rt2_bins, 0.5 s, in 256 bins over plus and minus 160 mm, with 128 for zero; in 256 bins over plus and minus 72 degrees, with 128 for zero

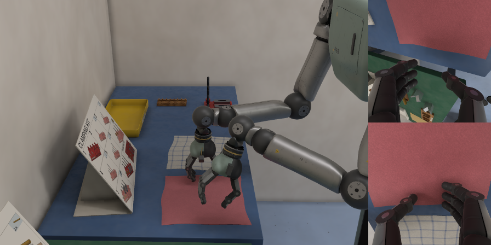R 542 -116 869, 1 0 -100, 100 -6 1, 49, tips 0 -34 145, 23 33 146, 0 33 146, -23 32 147. L 524 144 946, 35 22 -91, -94 9 -34, 50, tips 0 34 145, 23 -33 147, 0 -33 146, -23 -32 146. Base. Camera 633 1168 1699, -2 -90 -43, -100 3 -2

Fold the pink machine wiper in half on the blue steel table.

0 128 128 128 128 128 128 154 128 128 128 128 128 128 128 128 128 128 128 128 154 105 104 112 155 126 153 128 128 128 128 128 128 128 128 128 128 128 128 128 128 128
